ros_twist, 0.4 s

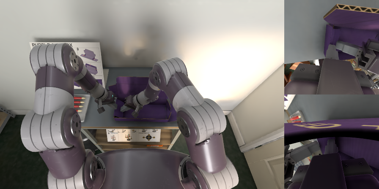R 417 115 40, 3 70 -71, -2 -71 -70, 0. L 417 158 72, 5 -34 -94, -6 -94 34, 0. Base. Head 0 55. Camera 12 1 770, 57 0 -82, 0 -100 0

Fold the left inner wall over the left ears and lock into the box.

right_twist: {linear: {x: 0.001, y: 0.037, z: -0.031}, angular: {x: 0.05, y: 0.00, z: 0.01}}
right_gripper: {position: 0.000}
left_twist: {linear: {x: 0.005, y: 0.019, z: 0.006}, angular: {x: -0.84, y: 0.02, z: -0.05}}
left_gripper: {position: 0.000}
cmd_vel: {linear: {x: 0.000, y: 0.000}, angular: {z: 0.000}}
head: {pan: 0.00, tilt: 0.00}
